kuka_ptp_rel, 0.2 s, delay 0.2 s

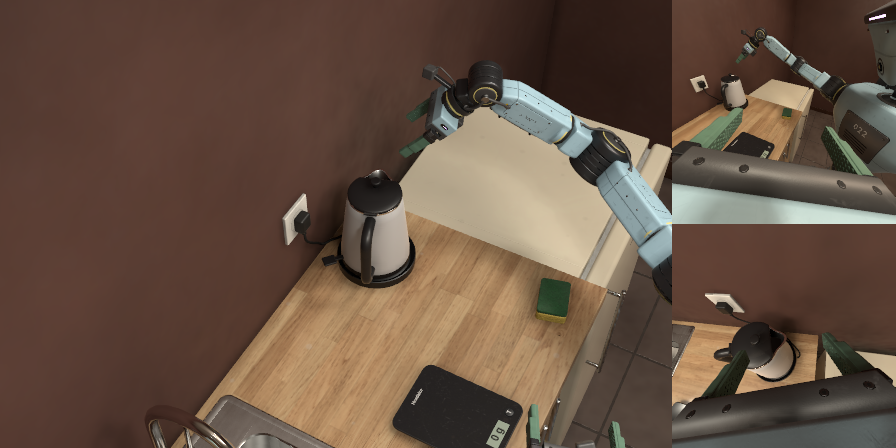R joints 131 91 -95 76 -106 81 6, 398 -728 322, 64 -29 -71, -43 -90 -1, 102. L joints 76 23 -29 88 -52 88 -44, 396 45 417, -37 -89 -25, -90 41 -16, 110. Torso joints 300. Camera 864 627 1619, -14 -66 -74, -97 25 -4

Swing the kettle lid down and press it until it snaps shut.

R: PTP_REL {A1 0.00, A2 -0.12, A3 0.05, A4 -0.17, A5 0.01, A6 0.04, A7 -0.07}
R: GRIP(110.0)
